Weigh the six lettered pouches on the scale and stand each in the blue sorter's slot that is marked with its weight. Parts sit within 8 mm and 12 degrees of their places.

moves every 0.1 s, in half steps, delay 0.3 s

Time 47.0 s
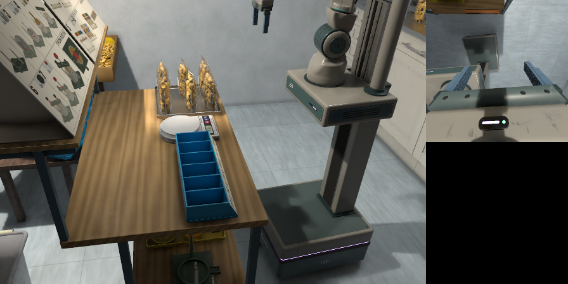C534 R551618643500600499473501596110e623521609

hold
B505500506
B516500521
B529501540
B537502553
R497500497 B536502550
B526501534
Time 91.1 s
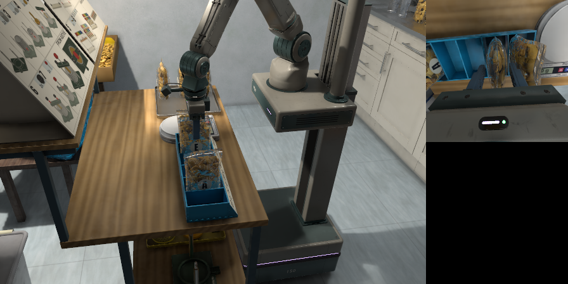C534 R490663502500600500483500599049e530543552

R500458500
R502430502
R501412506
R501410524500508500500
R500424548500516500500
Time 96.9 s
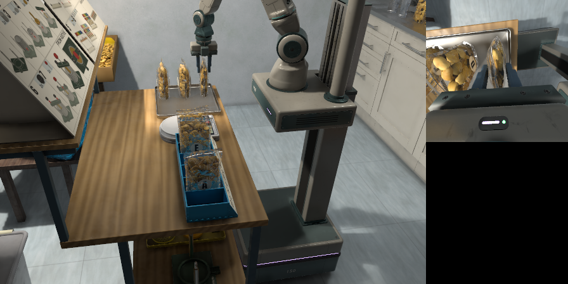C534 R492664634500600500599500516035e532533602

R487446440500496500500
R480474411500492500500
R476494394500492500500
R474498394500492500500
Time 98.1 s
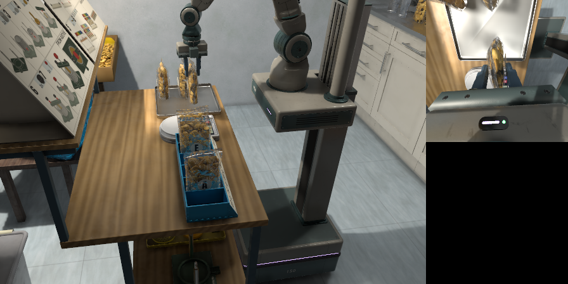C534 R482650587500600501596500527035e544527584

R476500396500492500500
R478502401498492502500
R481512419498494502500e475516471
R487524440500496500500e471518476
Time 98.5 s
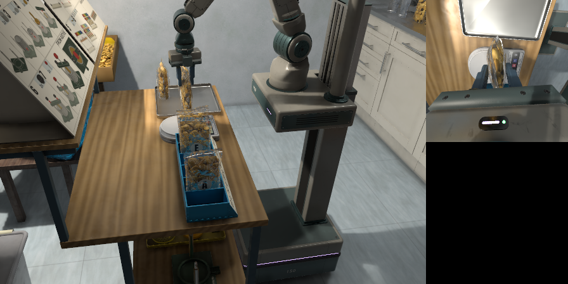C534 R477650565501600501594499533035e540529576

R492530469500498500500e474518483
R495528487
R500518498
R500506500500500500527
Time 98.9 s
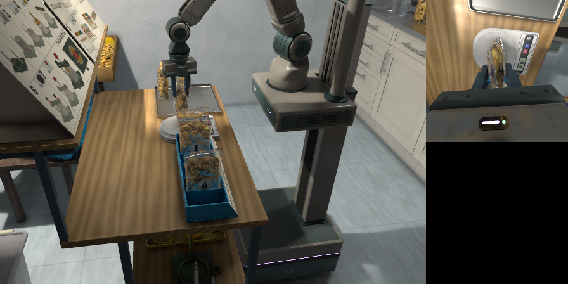C534 R474653549500600501593499537035e535533569

hold
hold
hold
hold
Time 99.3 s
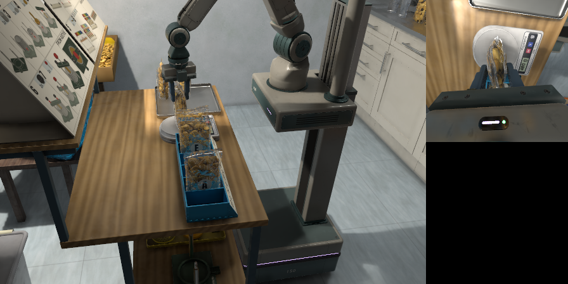C534 R473656548500600500593500537056e533534567

hold
hold
hold
hold
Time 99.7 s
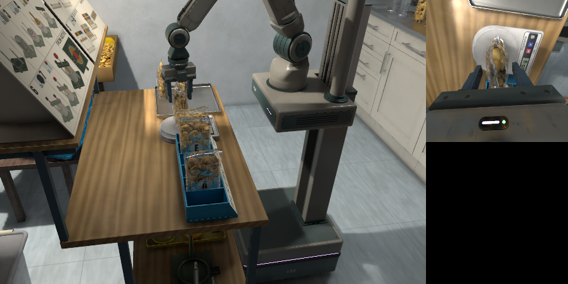C534 R473656548500600500593500537062e533535567

hold
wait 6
R500500500500500500471
hold
hold
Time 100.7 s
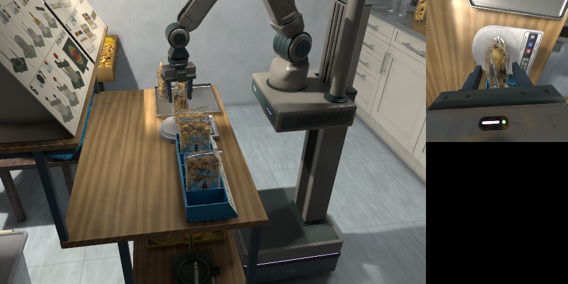C534 R473656548500600500593500537062e533535567

hold
R500498502
R500484502
R500462500500498500500
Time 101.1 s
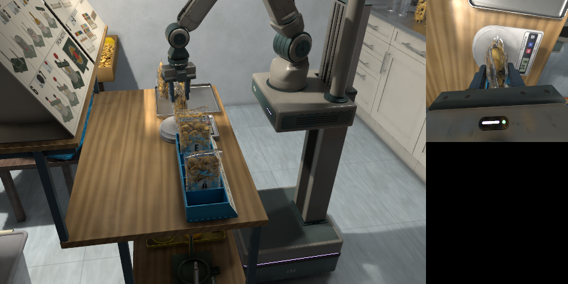C534 R473656548500600500593500537041e533535567

R503438494500490500500
R506420487500478500496
R506414481500468500500
R507414477500464500500
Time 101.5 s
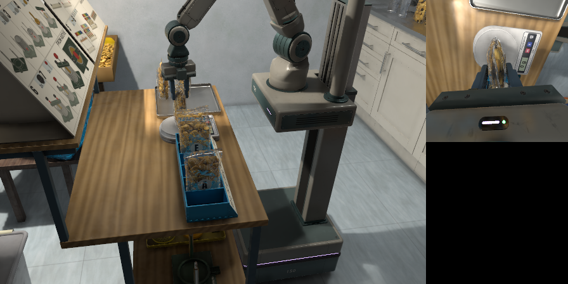C534 R473653548500600500593500537036e535533568

R507418475500462500500
R509420475500460500500
R510430467500460500500
R513440459500460500500
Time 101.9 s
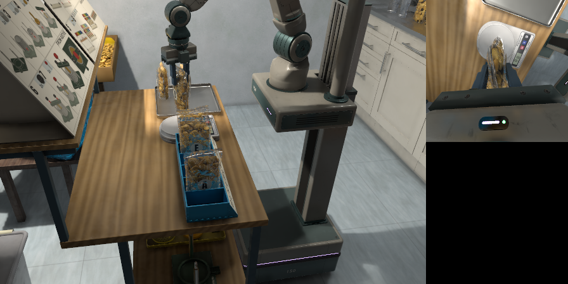C534 R475636545500600500584500555035e543529572

R515458445500462500500
R518474436500462500500
R521488426500462498500
R524496420500460500500
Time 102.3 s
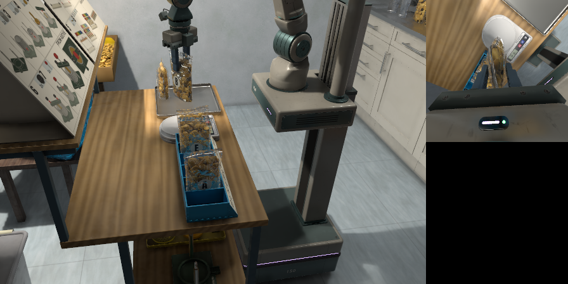C534 R477622538500600500565500576035e549526575

R524500418500460500500
R524500416500460500500
R524500418500462500500
R524500416500462500500
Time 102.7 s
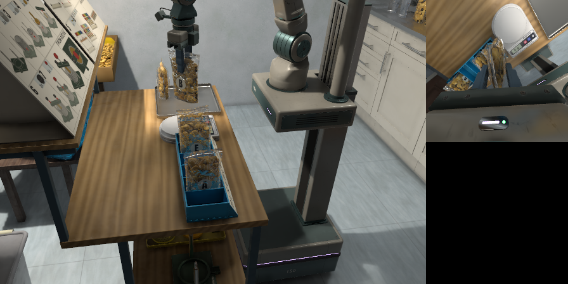C534 R481618523500600500541500591035e549527571

R524500416500462500500
R524504418500462500500
R521524424500464500500
R518548434500468500500
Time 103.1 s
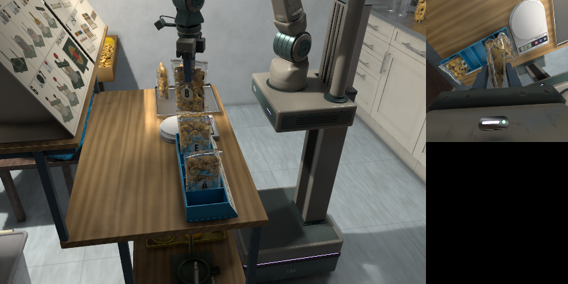C534 R487618506500600500514500599035e546529565

R512574451498478500500
R507586473498488500500
R505586491498494500500
R502580498
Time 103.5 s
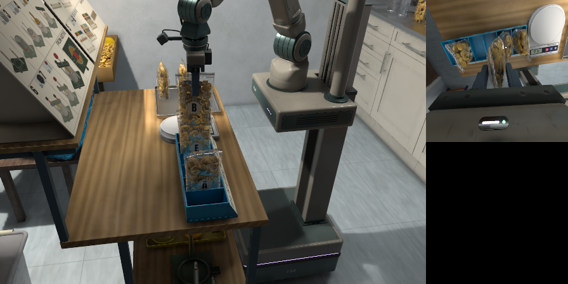C534 R491623491500600501488499599035e542534556

R498562500500500500500
R500544502
R500520500
hold
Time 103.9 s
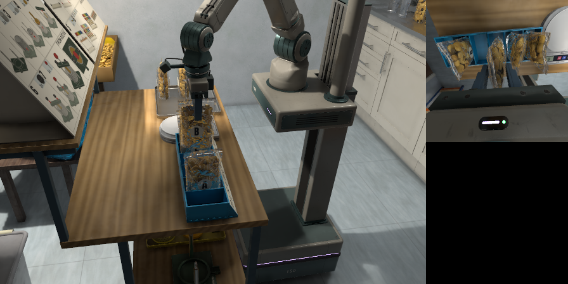C534 R492640487500600500482500598035e537539551

hold
hold
R500500502
R500504502
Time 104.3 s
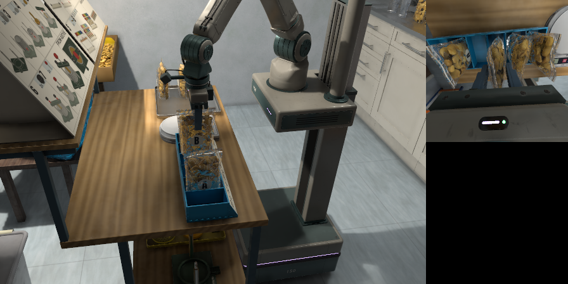C534 R492646487500600500482500598035e536541549

R502514504
R502524504
R502534502
R500542500
R500552500
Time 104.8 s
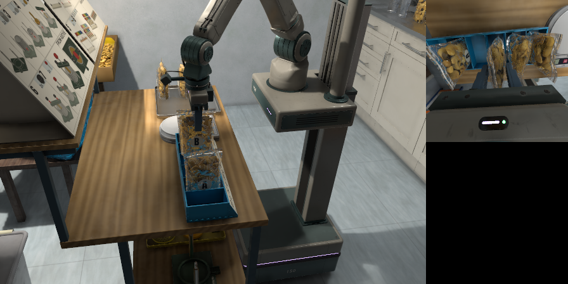C534 R493648487500600500483500598035e536541549

R500554500
R500544500
R500528500
R500514500
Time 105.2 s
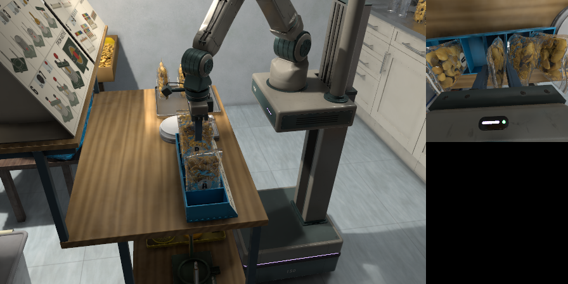C534 R493658487500600500483500598035e533544546

hold
hold
R500500500
hold
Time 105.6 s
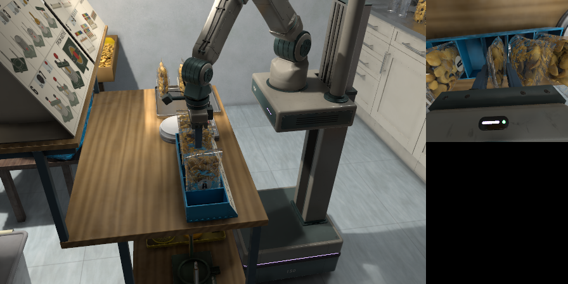C534 R492663488500600500483500598035e531547544

hold
hold
R500500500500500500515
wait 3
R500496500
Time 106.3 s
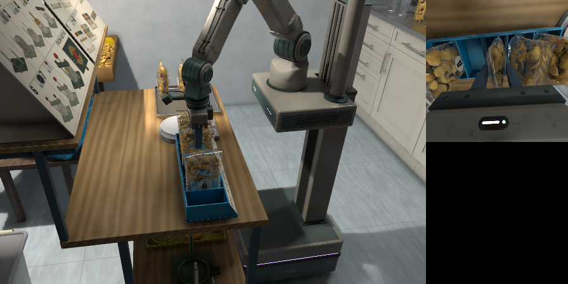C534 R492663488500600500483500598049e531547544

R502480500
R502458500
R502428502
R499412508
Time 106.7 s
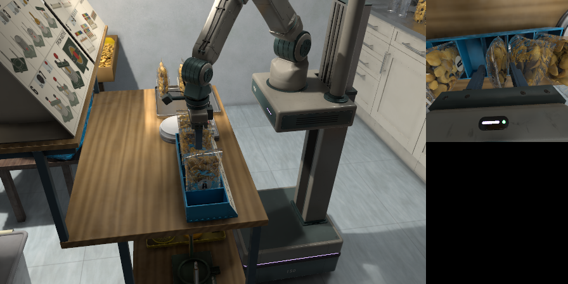C534 R492662487500600500483500598050e531547544

R497412528500508500500
R494430554500518500500
R488462583500526500500
R486488601500532500520
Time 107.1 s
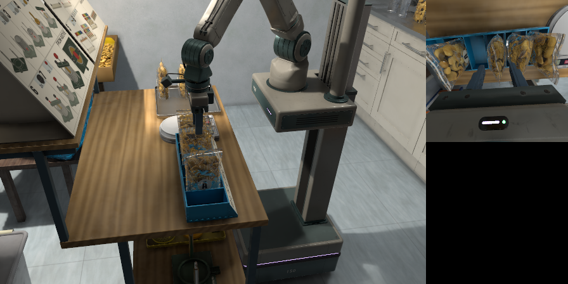C534 R493647488500600500483500599050e535541548

R485502609500534498500
R485504611500536498500
R485504611500536500500
R485504611502534500500
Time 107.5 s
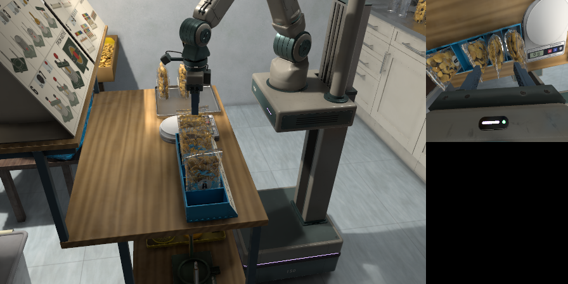C534 R490640506500600500503500600070e541534559

R485504611502534500500
R485504609500534500500
R485502611500536500500
R485502611500536500500
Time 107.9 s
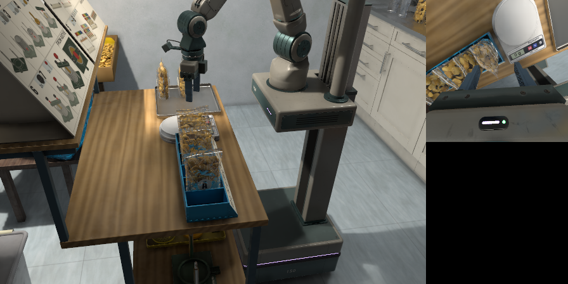C534 R486641528500600500527500596070e544529568

R483504609500536500500
R485504609500534498500
R485502611502534498500
R485502611502536500500
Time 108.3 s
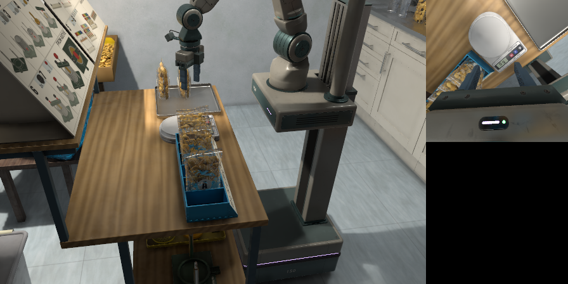C534 R483642551500600499551501586070e547527576

R485504609500536500500
R485504609500534500500
R485504611500534500500
R485504609502536500500
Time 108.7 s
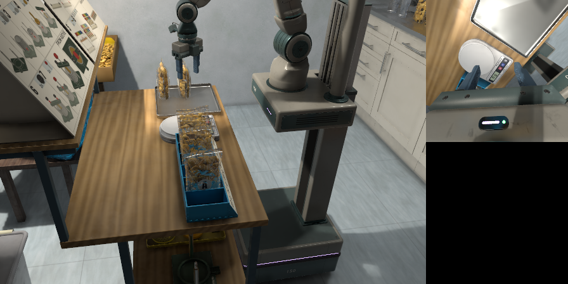C534 R479642574500600500571500571070e547526581

R483502609502536500500
R483502609500534500500
R485504609500534500500
R485502605500534500500
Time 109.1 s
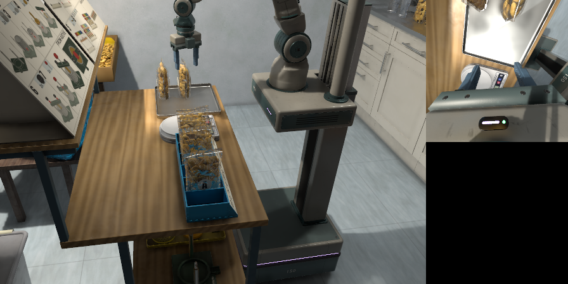C534 R476643597500600500586500550070e544527586

R487502591502530500500
R489502575502524500500
R492502553500516500500
R496500536500512500500
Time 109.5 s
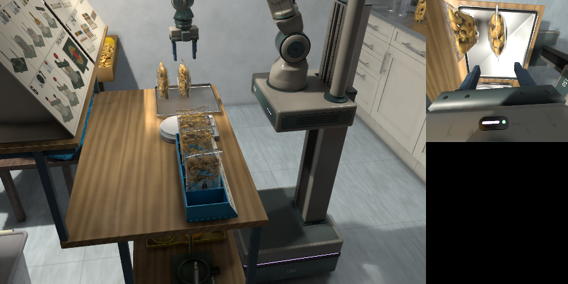C534 R472643619500600500596500528070e537529592

R498500516
hold
hold
R498516500500496500500
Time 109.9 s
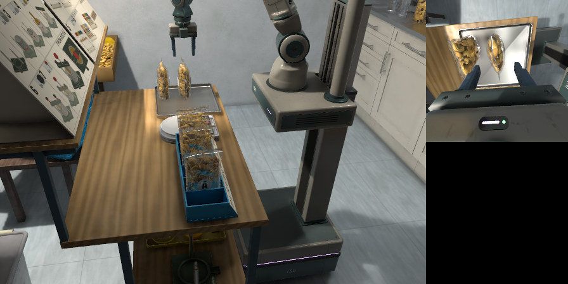C534 R471644629500600500599500517070e533532595

R496534498500494500500
R494556497500492500500
R494566497
R498566498500496500500
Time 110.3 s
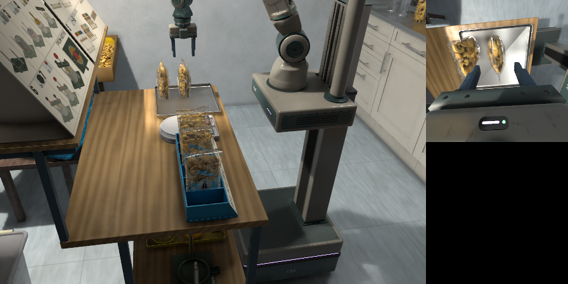C534 R471646629500600500598500519070e532532595

R500560498
R500544500
R500530500
R500516500
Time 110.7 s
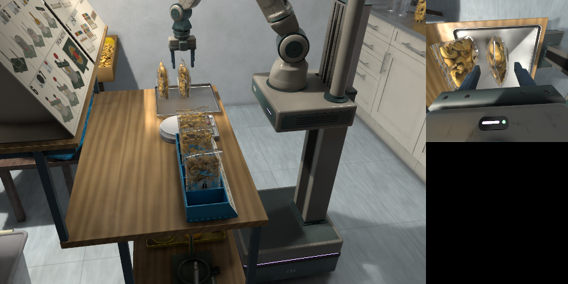C534 R470659628500600500598499522070e525536597

hold
hold
R500498500500500500463
hold
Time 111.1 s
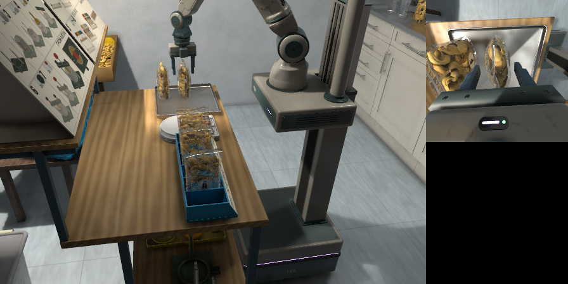C534 R470664628500600500597500522070e521540598

hold
hold
hold
hold
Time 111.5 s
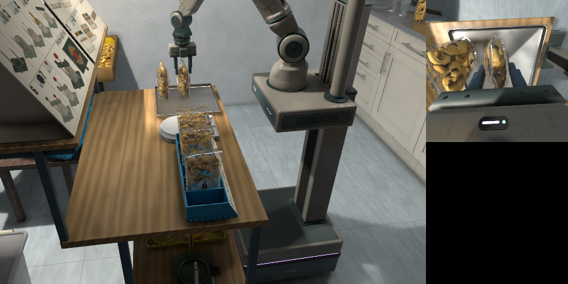C534 R470664628500600500597500522046e521539598

hold
hold
hold
R502482500500500500496
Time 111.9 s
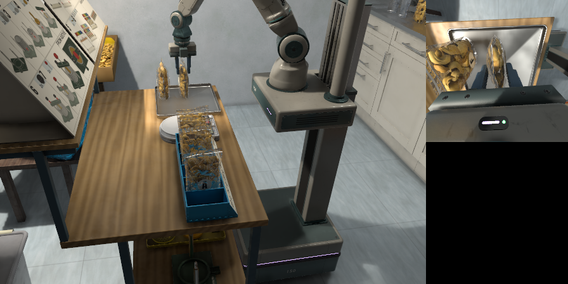C534 R470664628500600500597500522036e521539598

R502460498
R502434484
R502426464500498500500
R502446432500496500500
